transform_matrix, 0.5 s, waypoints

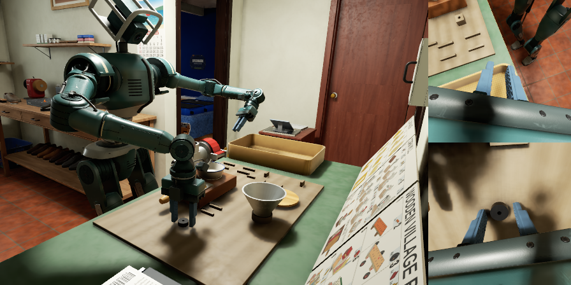R 512 -370 30, 0 0 -100, 100 -3 0, 46. L 439 299 147, -29 -63 -72, -74 63 -24, 22. Base. Camera 852 -991 450, -37 89 -27, 92 39 3
right matrix: 0.033 0.999 0.002 0.512 0.999 -0.033 0.003 -0.370 0.003 0.002 -1.000 0.030; gripper: 0.046
left matrix: -0.603 -0.741 -0.295 0.439 -0.462 0.626 -0.629 0.299 0.650 -0.243 -0.720 0.147; gripper: 0.022
base: 0.000 0.000 0.000

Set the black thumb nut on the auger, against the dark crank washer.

right matrix: 0.033 0.999 0.003 0.512 0.999 -0.033 0.003 -0.370 0.003 0.003 -1.000 0.025; gripper: 0.041
left matrix: -0.602 -0.741 -0.296 0.439 -0.461 0.626 -0.629 0.299 0.651 -0.242 -0.719 0.147
